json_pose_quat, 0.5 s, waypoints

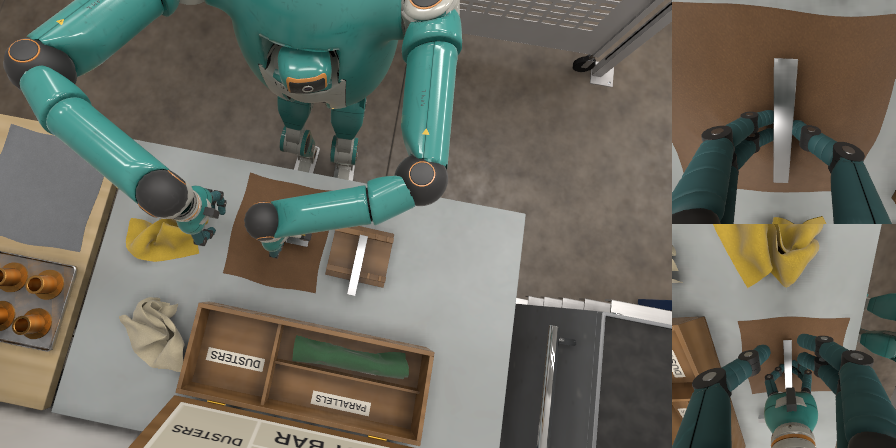R 489 -121 1013, -1 1 -100, -100 0 1, 29, tips 0 -24 145, 12 22 147, -12 22 146. L 484 8 874, 0 0 -100, 100 -3 0, 14, tips 0 15 146, 12 -17 146, -12 -16 147. Base. Camera 578 163 1804, -16 -3 -99, -20 98 0
{"right": {"position": [0.489, -0.121, 1.013], "rotation": [0.001, 0.707, -0.707, -0.006], "gripper": 0.029, "thumb": [0.000, -0.024, 0.145], "index": [0.012, 0.022, 0.147], "middle": [-0.012, 0.022, 0.146]}, "left": {"position": [0.484, 0.008, 0.874], "rotation": [0.000, -0.717, -0.697, -0.002], "gripper": 0.014, "thumb": [0.000, 0.015, 0.146], "index": [0.012, -0.017, 0.146], "middle": [-0.012, -0.016, 0.147]}, "base": [0.000, 0.000, 0.000]}

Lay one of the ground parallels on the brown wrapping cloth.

{"right": {"thumb": [0.000, -0.024, 0.146], "middle": [-0.012, 0.023, 0.147]}, "left": {"position": [0.484, 0.008, 0.872], "rotation": [-0.001, -0.717, -0.697, -0.001], "gripper": 0.000, "thumb": [0.000, -0.003, 0.138], "index": [0.012, -0.003, 0.141], "middle": [-0.012, 0.000, 0.141]}}
